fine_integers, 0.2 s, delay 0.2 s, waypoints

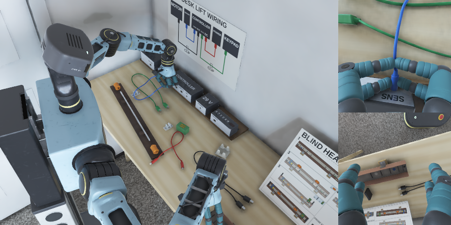R 352 -321 193, 0 0 -100, 0 100 0, 112, tips 19 -66 131, 19 66 131, -19 66 131, -19 -66 131. L 516 426 23, -11 -15 -98, -32 94 -11, 0, tips 19 6 107, 19 -6 106, -19 -11 107, -19 11 108. Base. Camera 64 -739 1142, 26 64 -72, 93 -37 0
35162,-32052,19306,1,31407,-3,11170,1860,-6588,13115,1857,6579,13117,-1857,6577,13118,-1857,-6573,13120,51576,42626,2309,4799,-29644,1948,0,1854,621,10659,1857,-588,10637,-1857,-1087,10730,-1857,1146,10775,0,0,0

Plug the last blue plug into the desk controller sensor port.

35204,-32073,19286,-13,31440,14,11170,1860,-6583,13116,1857,6567,13122,-1857,6567,13123,-1857,-6567,13123,51797,42655,2330,5099,-29515,1926,2472,1853,1929,10892,1857,-1988,10937,-1857,-2223,10948,-1857,1946,10975,17,0,2
